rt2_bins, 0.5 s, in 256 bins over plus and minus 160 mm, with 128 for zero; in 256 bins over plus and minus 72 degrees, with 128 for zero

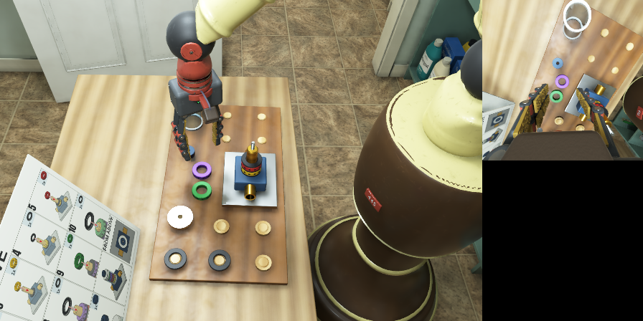R 581 -198 125, -1 1 -100, -100 -1 1, 62. Camera 777 374 864, -28 -53 -80, -91 42 4

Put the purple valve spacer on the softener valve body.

0 128 128 126 128 129 128 136
